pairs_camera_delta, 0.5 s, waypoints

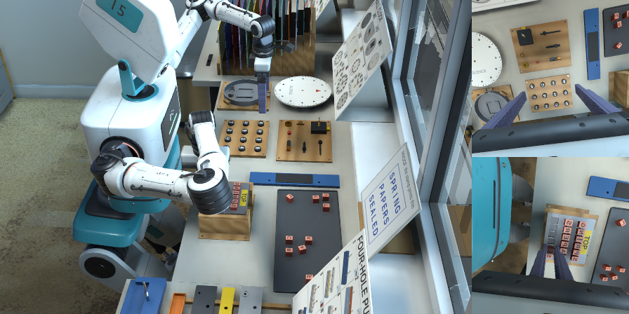R -76 112 1617, 5 78 62, 99 3 -12, 18. L 95 -197 1863, 5 78 62, -12 62 -77, 128. Base. Camera 1958, -5 -78 -62

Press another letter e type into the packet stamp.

R: position x=+1 y=+8 z=+7 grip=-18 | base forward=+0 left=+0 turn_left=+0.0
